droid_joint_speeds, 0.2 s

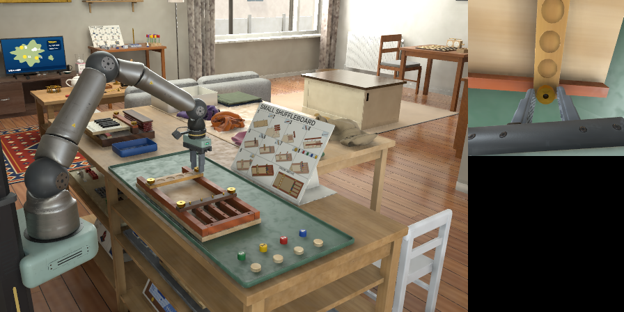R joints -17 39 -33 92 25 56 163, 595 -58 78, 0 0 -100, 13 99 0, 33. Torso joints 408. Base. Camera -558 -1156 693, 73 59 -34, 63 -78 0

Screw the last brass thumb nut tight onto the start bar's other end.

[0.34, -0.12, 0.52, 0.00, -0.41, -0.10, -1.44, 0.70, -0.001, 0.000, 0.000, 0.00]
